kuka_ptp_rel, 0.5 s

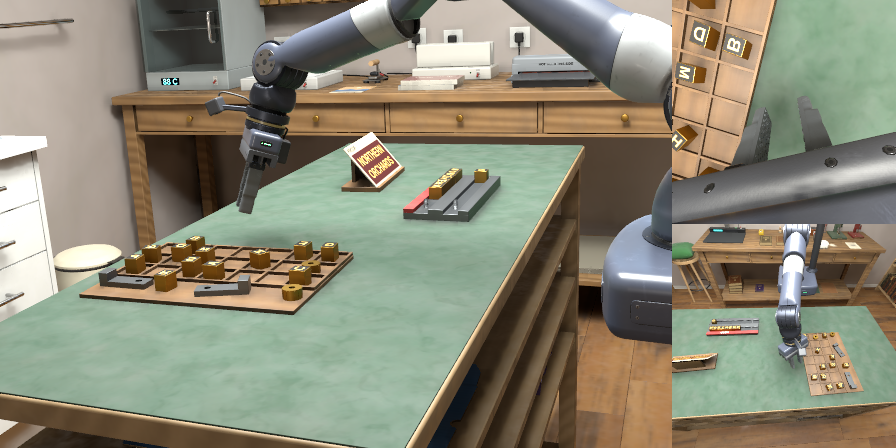R joints 5 66 42 15 59 131, 747 -3 928, 26 21 -94, 62 -78 0, 30. Torso joints 541. Base. Camera 13 1096 1243, 45 -86 -26, -89 -45 -6

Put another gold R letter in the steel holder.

PTP_REL {A1 -10.68, A2 10.10, A3 -18.91, A4 -7.56, A5 -0.86, A6 29.40}
